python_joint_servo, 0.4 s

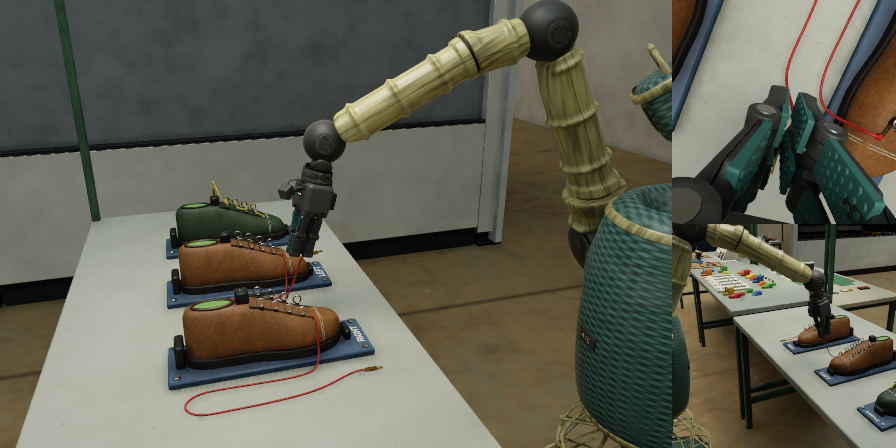R joints 160 -6 1 99 10 -46 -22, 775 -148 959, 24 5 -97, 34 -94 3, 6. Torso joints 367. Camera 767 969 1426, -6 -94 -35, -100 7 -1
arm.servo_j([2.786, -0.099, 0.025, 1.728, 0.169, -0.811, -0.388])
arm.gripper.move(0.006)
torso.move(0.367)

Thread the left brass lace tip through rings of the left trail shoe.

arm.servo_j([2.667, -0.022, 0.031, 1.577, 0.039, -0.937, -0.591])
arm.gripper.move(0.000)
